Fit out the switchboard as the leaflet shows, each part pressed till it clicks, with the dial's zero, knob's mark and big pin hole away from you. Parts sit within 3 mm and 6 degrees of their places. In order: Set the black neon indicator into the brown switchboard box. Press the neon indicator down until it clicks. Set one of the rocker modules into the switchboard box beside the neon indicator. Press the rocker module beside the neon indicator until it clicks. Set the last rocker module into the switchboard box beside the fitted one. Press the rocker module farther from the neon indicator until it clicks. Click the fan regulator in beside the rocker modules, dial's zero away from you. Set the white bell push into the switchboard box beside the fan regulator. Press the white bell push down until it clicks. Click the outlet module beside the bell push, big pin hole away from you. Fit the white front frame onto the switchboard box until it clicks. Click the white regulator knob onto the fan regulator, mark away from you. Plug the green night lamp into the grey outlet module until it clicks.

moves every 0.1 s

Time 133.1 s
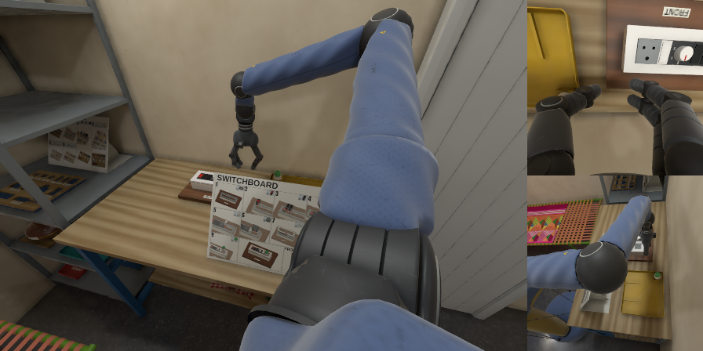C536 R482630449496600502402496519045t500465676i515533678m485533678e574505400 E442536

R551501511500460497500
R552501511500463497500e518490487
R550501511501467497500e515486486
R549500511501474498500e513487487
R547501510500481498500
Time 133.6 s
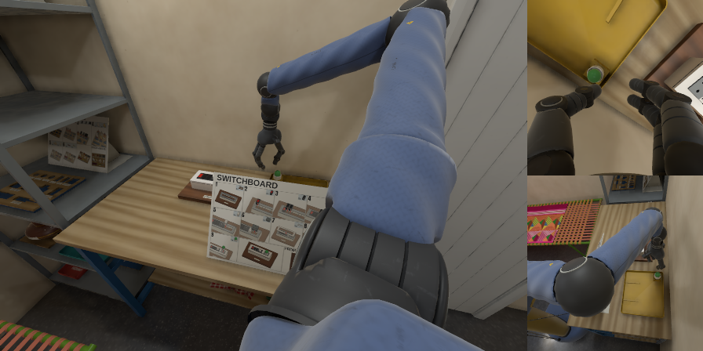C536 R508631455499600500408499461045t500465676i515533678m485533678e586500392 E442536

R538505507500490499500
R526508505501496499500
R515510502
R507509500
R502506499
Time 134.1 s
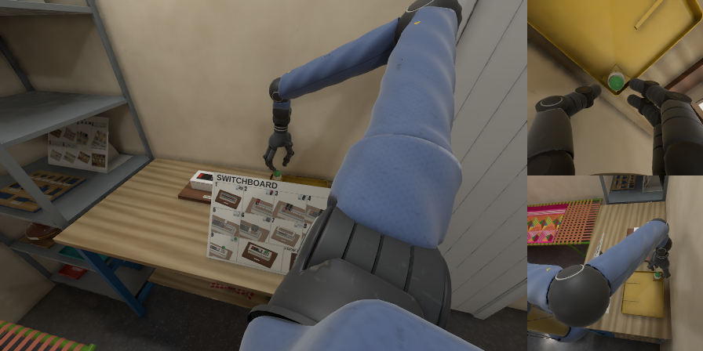C536 R519636457500600500411500455045t500465676i515533678m485533678e590499389 E442536

hold
hold
hold
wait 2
R499498499
hold
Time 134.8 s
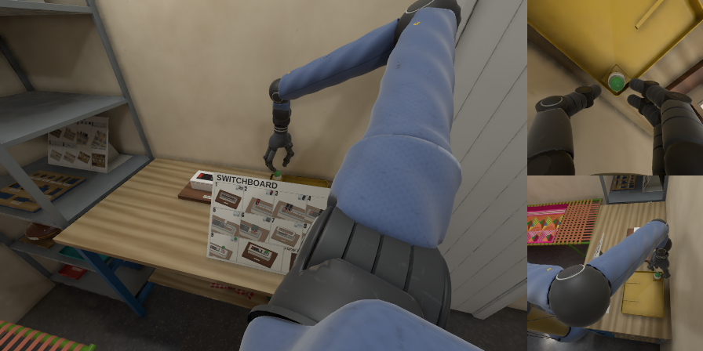C536 R518637458500600500411500455045t500465676i515533678m485533678e590500389 E442536

hold
hold
R500506498
R500515499
R500523499
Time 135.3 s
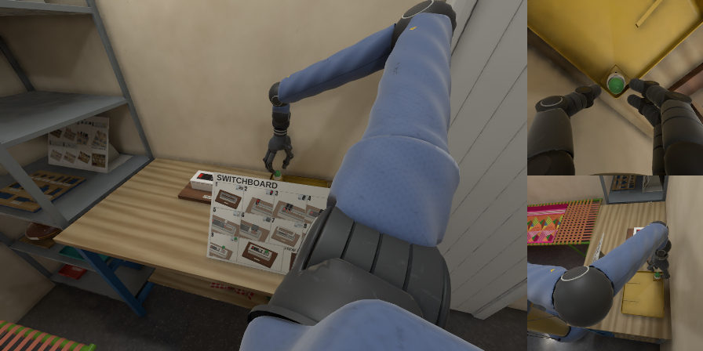C536 R518641458500600500411500455045t500465676i515533678m485533678e590502391 E442536

R500524499
R501519499
R500511499
R500504498
hold
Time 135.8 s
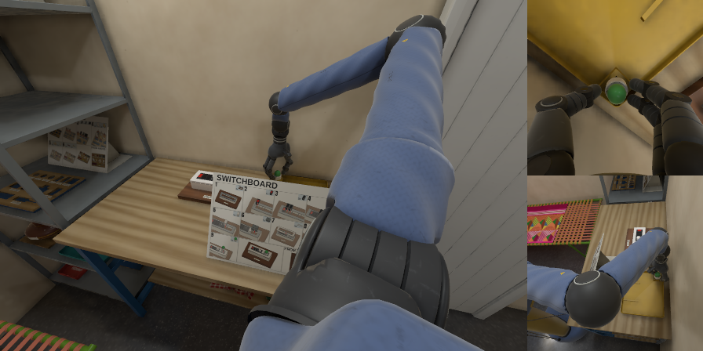C536 R518649457500600500411500455045t500465676i515533678m485533678e590508393 E442536

hold
Rt500504500i500496500m500495500
Rt500510500i500495500m500494500
Ri500495500
Rt500504500i500495500m500494500
Rt500499500i500495500m500499500
Rt500505499i500496499m500496499
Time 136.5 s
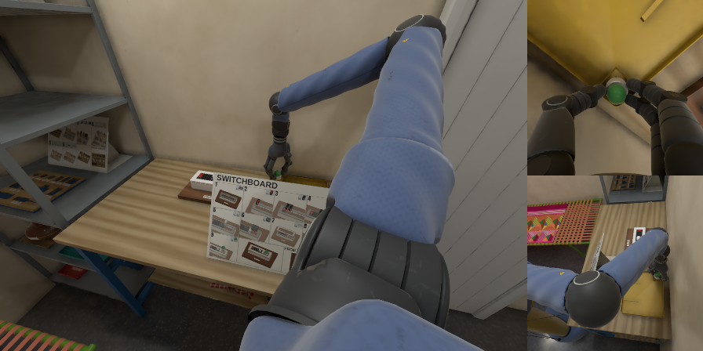C536 R518649458500600500411500455032t500472677i515527678m485527679e590508393 E442536

Rt500515495i500491497m500490497
Rt500523492i500486495m500484495
Rt500517494i500489496m500487496
Rt500517494i500488496m500486496
R500497499t500516495m500487496
R500494499t500515495
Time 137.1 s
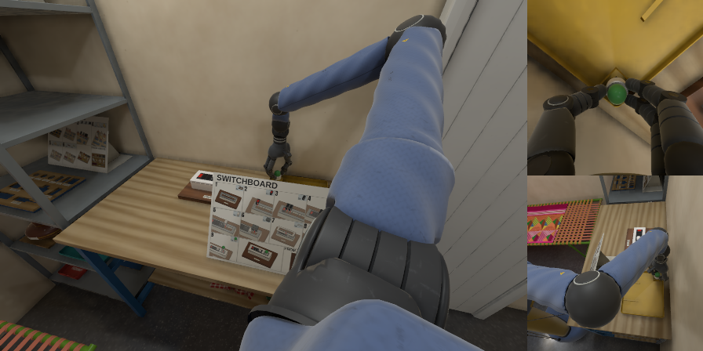C536 R518649458500600500411500455029t500475676i515526678m485527678e590508393 E442536

R501490499i500489497
R501486498
R500483498m500488496
R500483498t500514495
R500486499
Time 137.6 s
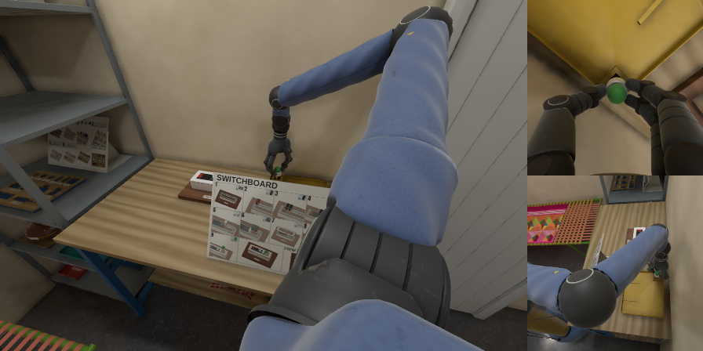C536 R518643458500600500411500455029t500475676i515526678m485527678e590504391 E442536

R500491499
hold
Rt500516494m500487496
hold
R499498498500499500500i500488496
R492496495500492500500t500517494m500486496e493498503
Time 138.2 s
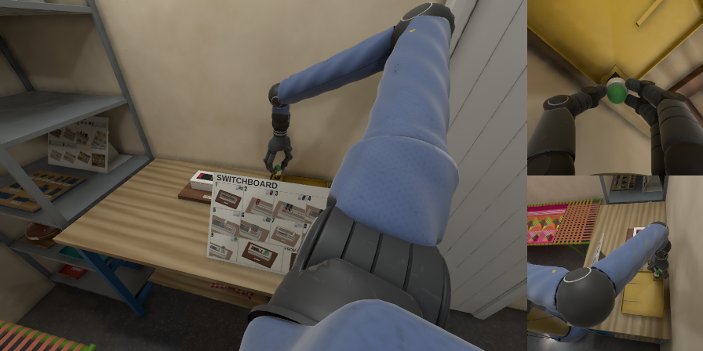C536 R518641457500600500411500454029t500475676i515526678m485526678e590503391 E442536

R484494493500482500500i500487496
R477492490500470500500t500518493
R473491488500461500500t500519493i500486496m500485495
R473491489501456500500t500520492i500485495m500483495
R474491489501455501500e475483503
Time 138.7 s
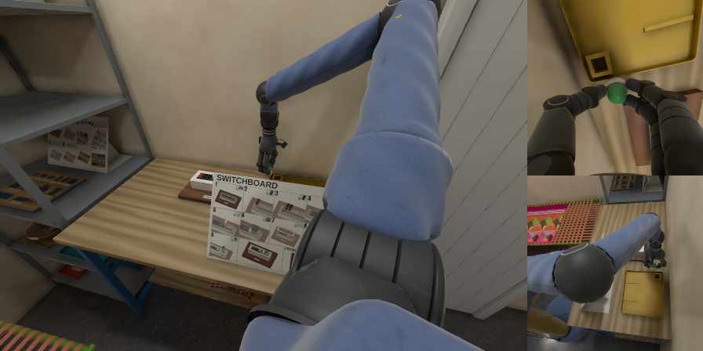C536 R505638453501600500457501410028t500475676i515526678m485526678e580496392 E442536

R477492489500456501500e474482502
R478492490500456501500
R479493491500455501500
R479493491500455501500
R479493491500455501500
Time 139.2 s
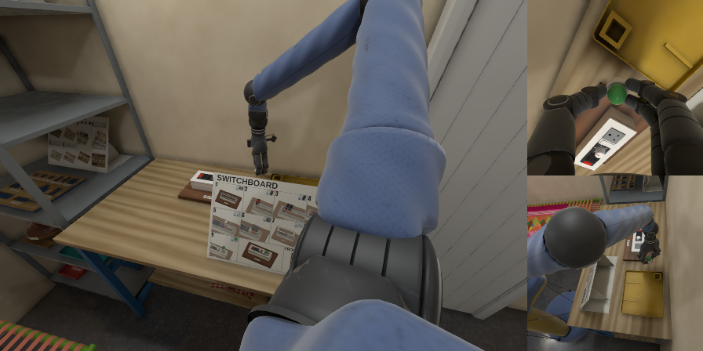C536 R493635448500600500537500407028t500475676i515526678m485526678e567485392 E442536

R479492491501455501500
R479492491501455501500
R479492491500455501500e468484497
R478492491500455500500
R478492490500456500500
